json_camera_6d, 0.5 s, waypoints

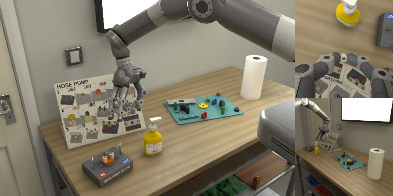R -52 38 1123, 20 94 26, -72 32 -61, 10, tips 0 -18 176, 30 97 175, 0 15 178, -30 97 175. Base. Camera 1535, -1 -89 -46
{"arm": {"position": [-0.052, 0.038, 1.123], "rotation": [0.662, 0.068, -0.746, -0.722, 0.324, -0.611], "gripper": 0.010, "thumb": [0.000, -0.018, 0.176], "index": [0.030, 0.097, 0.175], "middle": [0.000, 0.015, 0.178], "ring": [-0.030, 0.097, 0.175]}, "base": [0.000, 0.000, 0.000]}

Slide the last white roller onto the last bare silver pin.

{"arm": {"position": [-0.116, 0.087, 1.033], "rotation": [0.664, 0.070, -0.744, -0.723, 0.314, -0.616], "gripper": 0.000, "thumb": [0.000, -0.014, 0.174], "index": [0.030, 0.097, 0.175], "middle": [0.000, 0.008, 0.175], "ring": [-0.030, 0.097, 0.175]}, "base": [0.000, 0.000, 0.000]}
